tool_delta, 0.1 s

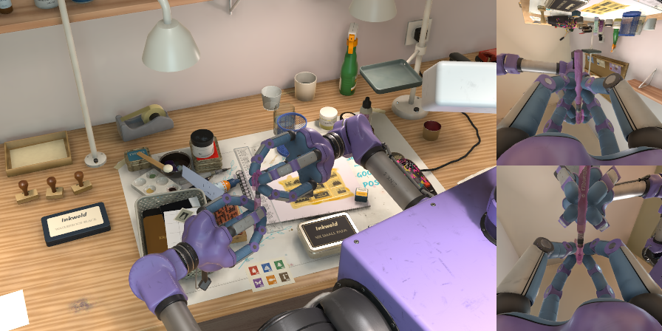R 12 902 1004, -79 -7 -61, 47 -70 -53, 17, tips 0 -19 177, 19 3 177, 2 18 177, -17 -2 177. L -2 985 989, 71 7 70, -52 73 45, 14, tips 0 16 177, 18 -2 178, 3 -17 176, -14 2 177. Camera 1946, -1 65 76, 100 1 0

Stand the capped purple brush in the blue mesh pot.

R505495500500500500485t500517490i476494485m495476484r525505484 L500500500500500500486t502483490i472515480m492523485r520487487
